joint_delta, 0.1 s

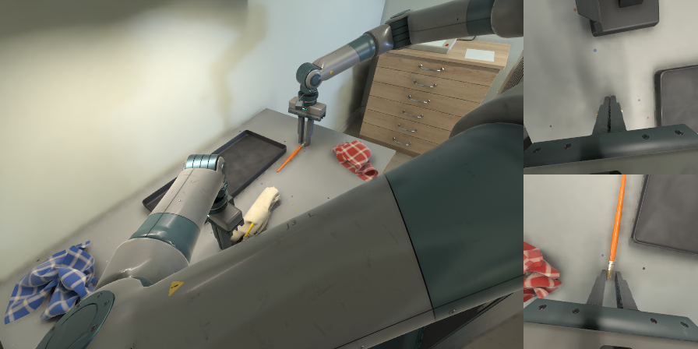R joints 68 38 -93 96 -110 75 -31, 590 -211 794, 0 0 -100, 100 3 0, 20. L joints 59 54 -86 108 66 -76 -35, 519 318 796, 0 0 -100, 100 -2 0, 2. Torso joints 774. Base. Camera 194 531 1378, 48 -56 -67, -79 -61 -5

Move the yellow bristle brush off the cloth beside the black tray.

R505501502505503505502500 L500500500500500500500498 B500500500
